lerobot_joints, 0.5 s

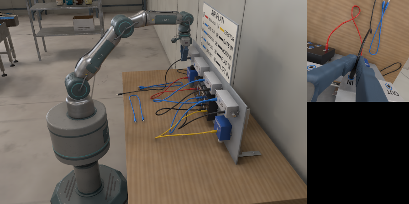R joints -22 38 58 0 84 16, 637 246 1024, 0 0 -100, -11 99 0, 6. Torso joints 50. Base. Camera 444 -1384 1663, 0 87 -50, 100 -1 -1
{"j1.pos": -22.0, "j2.pos": 37.9, "j3.pos": 58.2, "j4.pos": -0.2, "j5.pos": 84.1, "j6.pos": 15.9, "grip.pos": 7, "t1.pos": 49.5, "forward.pos": 0.0, "left.pos": 0.0, "turn_left.pos": 0.0}

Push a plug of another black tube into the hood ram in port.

{"j1.pos": -22.1, "j2.pos": 36.7, "j3.pos": 59.9, "j4.pos": -0.2, "j5.pos": 83.4, "j6.pos": 16.0, "grip.pos": 21, "t1.pos": 49.5, "forward.pos": 0.8, "left.pos": 0.1, "turn_left.pos": 0.0}
